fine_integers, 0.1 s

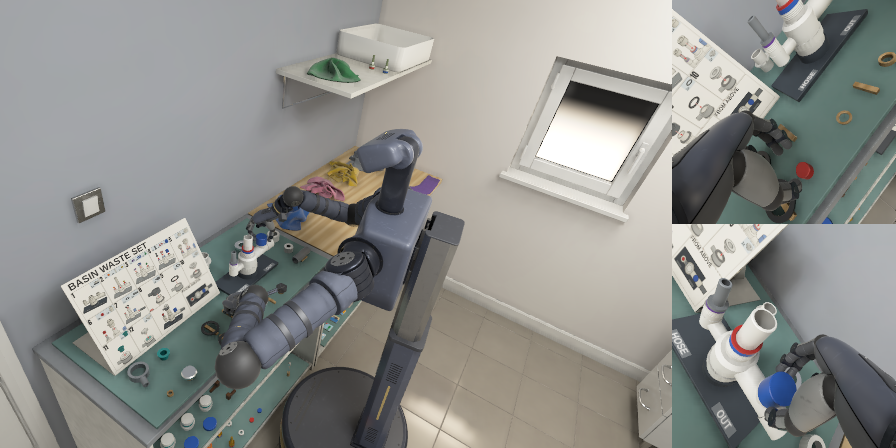R 514 -126 149, 0 0 -100, 95 32 0, 43, tips 14 15 125, 24 73 125, 6 74 125, -10 43 56, -22 42 51. L 397 189 73, 0 0 -100, -87 50 0, 39, tips 15 -20 124, 24 -74 125, 6 -74 126, -10 -40 66, -21 -39 59. Base. Camera -96 983 1131, 23 -79 -57, -92 -37 14
51412,-12562,14904,18357,25472,-34,4291,1448,1539,12454,2400,7293,12492,619,7367,12474,-1048,4294,5602,-2223,4214,5126,39731,18861,7335,-15668,27184,-33,3862,1502,-2025,12410,2355,-7388,12522,646,-7386,12568,-973,-4033,6596,-2131,-3930,5921,0,0,0

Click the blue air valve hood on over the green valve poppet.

51431,-12457,16092,18391,25419,-11,5166,1548,1239,12354,2400,7893,12492,618,7887,12472,-1048,4194,5902,-2123,3914,5526,39728,18879,7329,-15667,27185,-38,3897,1511,-2026,12390,2422,-7343,12495,645,-7404,12573,-975,-4037,6604,-2110,-3930,5928,-3,-2,-2
